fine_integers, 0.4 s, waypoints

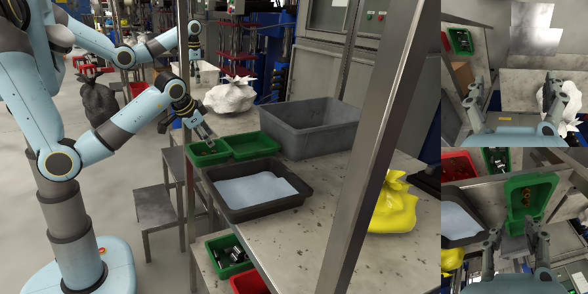R 502 -262 105, 52 18 -83, 0 98 21, 39. L 615 241 166, 0 0 -100, 0 100 0, 104. Camera 226 -1023 497, 34 82 -46, 93 -38 1
50244,-26228,10531,775,25778,2736,3899,61451,24079,16622,-10,-31408,-9,10400

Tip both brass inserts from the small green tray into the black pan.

50819,-25718,3404,985,25769,2676,3900,61460,24087,16613,-9,-31412,-7,10400
